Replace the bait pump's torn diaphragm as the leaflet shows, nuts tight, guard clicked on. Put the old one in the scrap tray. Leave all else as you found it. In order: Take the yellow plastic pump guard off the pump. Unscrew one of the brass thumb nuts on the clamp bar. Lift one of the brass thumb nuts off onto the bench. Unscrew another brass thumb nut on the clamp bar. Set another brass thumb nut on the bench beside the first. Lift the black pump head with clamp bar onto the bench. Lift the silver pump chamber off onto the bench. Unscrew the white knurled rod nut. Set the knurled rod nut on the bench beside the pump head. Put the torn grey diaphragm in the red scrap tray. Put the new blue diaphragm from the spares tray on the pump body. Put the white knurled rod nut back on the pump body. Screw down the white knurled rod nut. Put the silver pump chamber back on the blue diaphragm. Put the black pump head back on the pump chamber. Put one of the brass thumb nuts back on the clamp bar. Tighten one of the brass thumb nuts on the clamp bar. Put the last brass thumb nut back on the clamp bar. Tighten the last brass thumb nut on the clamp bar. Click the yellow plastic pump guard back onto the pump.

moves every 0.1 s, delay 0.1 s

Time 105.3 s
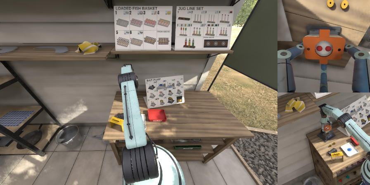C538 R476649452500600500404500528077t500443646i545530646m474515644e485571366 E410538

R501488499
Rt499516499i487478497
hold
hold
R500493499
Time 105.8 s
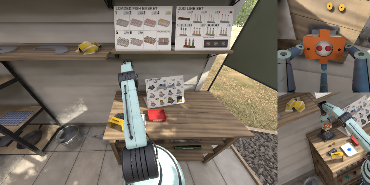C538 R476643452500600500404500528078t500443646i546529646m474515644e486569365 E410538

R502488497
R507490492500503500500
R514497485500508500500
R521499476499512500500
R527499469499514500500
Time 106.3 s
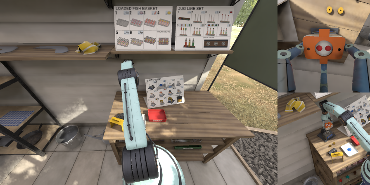C538 R479640448500600501406499533078t500443646i546529647m474515644e487562362 E410538

R532499463499517500500
R534499462499518500500
R533501463499518499500
R529504468499517499500
R522512475499513500500
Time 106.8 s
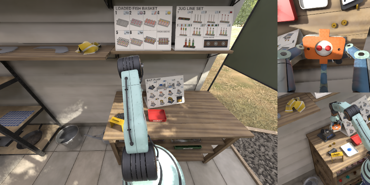C538 R496640430499600501420499561078t500443646i546529647m474515644e492543349 E410538

R515522483499508500500
R508533492
R503542497
R500548499
R500546500t499516499i487479497
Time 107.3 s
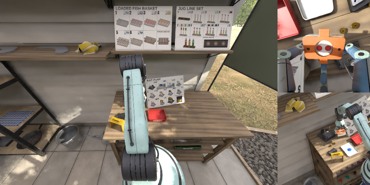C538 R503655422500600500429500571078t500442646i546529647m474515644e494543350 E410538

R500540500498500501500
R500531501497500501500
R500522501
R500514500t499512500i487489499
R500505500500501501500t500504500i496495500
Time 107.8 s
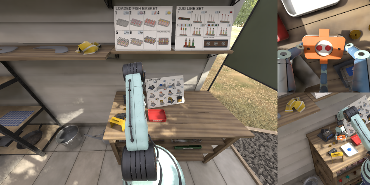C538 R503675422499600497429501571078t500442646i547529646m474515644e495554359 E410538

Rt500499500i501500500m499500502
R500501501500501500500t500497500i504500500m497502502
Rt500495500i505501500m495503502
R500500500500501500500t500488500i512505500m477513503
R500500500500502500500t500490500i509504500m475514502
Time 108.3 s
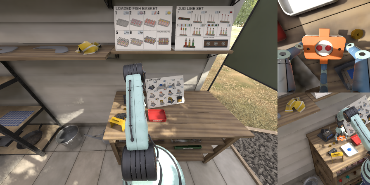C538 R503677422498600497430501572085t500439646i549530646m472517646e495555359 E410538

R501500501t500498500i504501500m478512500
R501499501500501500500t500504500m488507498
hold
R500500500m497502499
hold
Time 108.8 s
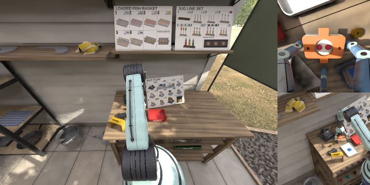C538 R504676422498600497432501573113t500434646i557533647m445531647e495555360 E410538

hold
hold
R500490500
R500479500t500507500i495497500m505497500
R500469500t500513500i490494500m510494500
R500463500i490494500m510494500
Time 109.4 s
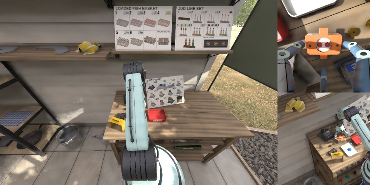C538 R504671422498600497432501573108t500438646i554531647m446531647e495553358 E410538

R501457500501500499500t500507500i490494500m510494500
R501451499t500503500i490494500m510494499
R500449499501500500500t500503500i490494497m510494496
R499450500501501500500t500505500i490494493m511494492
R495458500501502499500t500509498i490494489m512493487
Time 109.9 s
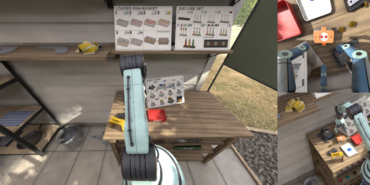C538 R504645422499600499432500573076t500449646i538522645m463521644e495541348 E410538

R491470500501503499500t500512494i489494489m511494490
R483487500500506500500t500512491i490494493m510495494
R477499501499510500500t500513488i491495496m503498498
R475508504499512500500t500511491i498499498m504497499
R475511506500512500500t500508495i497498499
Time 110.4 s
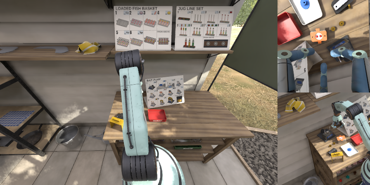C538 R496636423500600500441500581042t500468635i523513633m476514633e492536343 E410538

R478510511500512500500t500505499
R480508516500512500500t500504500
R483506521500512501500t500495503i497499499m504498499
R486504524501512501500t500494501i499500500m501500500
R488502525501511500500t500502499
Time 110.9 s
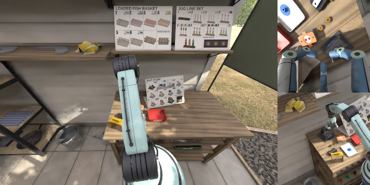C538 R485640431500600500462500592034t500472634i521512632m480511632e487543349 E410538

R487502525500511500500
R488506525500512500500t500506499
R490510522500512500500
R493513516501510500500
R496515509501508500500
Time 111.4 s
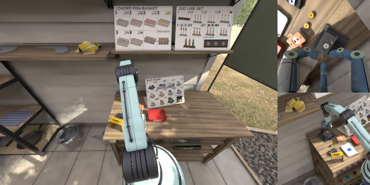C538 R478643443500600500483500599032t500476633i521512632m479512632e485557359 E410538

R499510503
hold
hold
R500499500
hold
hold
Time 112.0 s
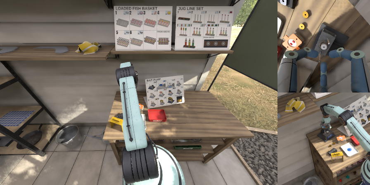C538 R478647445500600500488500599032t500476633i521512632m479512632e485560361 E410538

R500511501500505500500
R500523501500509500500
R499533501
R500536501500502500500
R500531500
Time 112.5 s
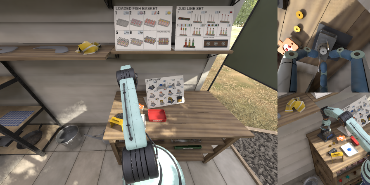C538 R478657445500600500496500600032t500476633i521512632m479512632e485564363 E410538

R500521500
R500510500
hold
R500500500
hold
Rt500504500i496498500m504498500
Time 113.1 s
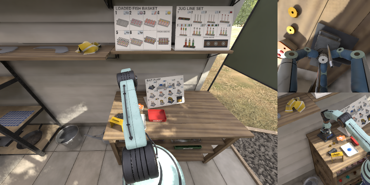C538 R478665445500600500496500600032t500476633i521512632m479512632e484568365 E410538

hold
Rt500504500i496498500m504498500
Rt500504500i496497500m504498500
Rt500504500i496497500m504498500
Rt500499499i496497500m504497500
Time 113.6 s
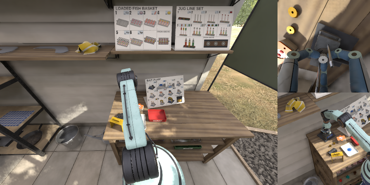C538 R478665445500600500496500600021t500481633i516509632m484510633e484568365 E410538

Rt500500499i499500500m500499500
Rt500506495i492496494m508495494
Rt500514492i485492488m516491487
Rt500517489i480489483m521488482
R500499500500497500500i481489484
R500499500500479501500t500513492i483490487m517489486
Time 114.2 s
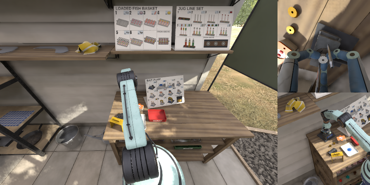C538 R478665445500600500496500600016t500482632i513508631m486509631e484569365 E410538

R500499500500463501500t500510494i487492491m513491490
R500499500500473500500t500511494i487492490m515491489
R500499500500490500500t500509495i489493492m512493492
Rt500503498i496497497m505497497
Rt500499500i501500500m499500500
